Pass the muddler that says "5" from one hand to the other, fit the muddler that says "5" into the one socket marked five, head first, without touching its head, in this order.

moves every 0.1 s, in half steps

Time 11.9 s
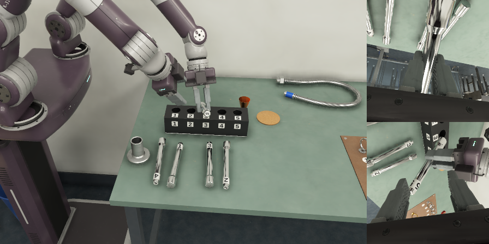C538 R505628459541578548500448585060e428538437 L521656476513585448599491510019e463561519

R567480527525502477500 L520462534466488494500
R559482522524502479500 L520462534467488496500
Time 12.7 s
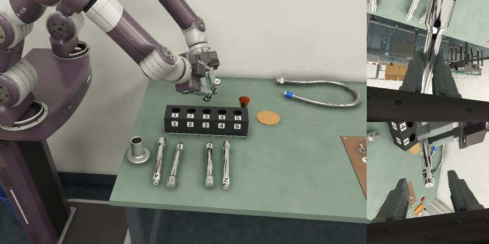C538 R521623465553559561491433573060e437545436 L526647485523565428597492523019e463562530

hold
hold
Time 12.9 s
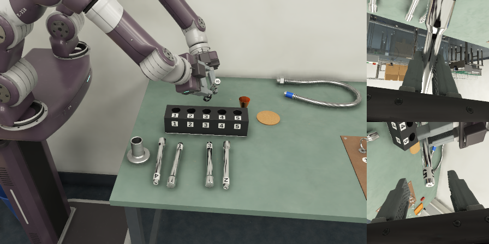C538 R521623465553558561490432573060e437545435 L526647485523565428597492523019e463562530

hold
R497498503
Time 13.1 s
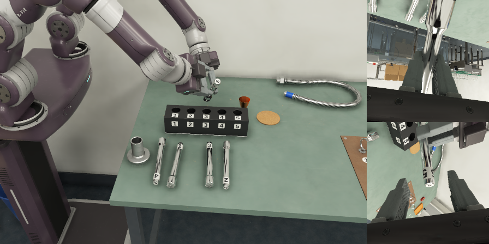C538 R521623465553558561490432573060e437545435 L526647485523566428597492523019e463562530

hold
R497498500 L496498499
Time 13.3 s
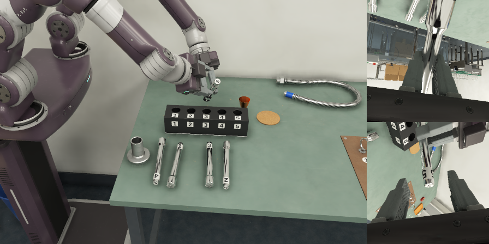C538 R521623465553558561490432573060e437545435 L526647485523566428597492523019e463562530

hold
hold
hold
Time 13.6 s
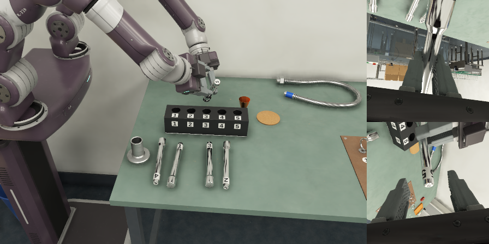C538 R521623465553558561490432573060e437545435 L526648484523566428597492523019e463562530

R506510511
R517522523499502499491
